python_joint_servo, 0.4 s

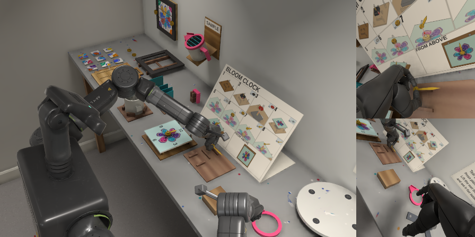R joints 110 76 -88 124 86 -67 26, 436 -267 133, 0 0 -100, 91 42 0, 61, tips 15 -5 125, 15 99 125, 6 43 74, -10 41 65, -21 39 59. L joints 114 18 -122 84 68 -69 101, 626 117 23, 4 2 -100, -89 -46 -4, 2, tips 17 -34 106, 19 -57 108, 6 -44 65, -10 -41 58, -22 -40 53. Torso joints 219. Base. Camera -8 -670 979, 40 67 -63, 86 -51 0
right.servo_j([1.925, 1.326, -1.532, 2.170, 1.498, -1.173, 0.461])
right.gripper.move(0.061)
right.move_thumb(0.015, -0.005, 0.125)
right.move_index(0.015, 0.099, 0.125)
right.move_middle(0.006, 0.043, 0.074)
right.move_ring(-0.010, 0.041, 0.065)
right.move_little(-0.021, 0.039, 0.059)
left.servo_j([1.985, 0.308, -2.126, 1.460, 1.191, -1.199, 1.767])
left.gripper.move(0.002)
left.move_thumb(0.017, -0.034, 0.106)
left.move_index(0.019, -0.057, 0.108)
left.move_middle(0.006, -0.044, 0.065)
left.move_ring(-0.010, -0.041, 0.058)
left.move_little(-0.022, -0.040, 0.053)
torso.move(0.219)
base.move(0.000, 0.000, 0.000)

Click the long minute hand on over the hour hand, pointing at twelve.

right.move_thumb(0.015, -0.006, 0.124)
right.move_index(0.015, 0.098, 0.125)
left.servo_j([1.991, 0.308, -2.124, 1.462, 1.199, -1.214, 1.775])
left.gripper.move(0.000)
left.move_thumb(0.018, -0.040, 0.103)
left.move_index(0.020, -0.050, 0.104)
left.move_middle(0.006, -0.045, 0.063)
left.move_ring(-0.010, -0.042, 0.056)
left.move_little(-0.021, -0.041, 0.052)
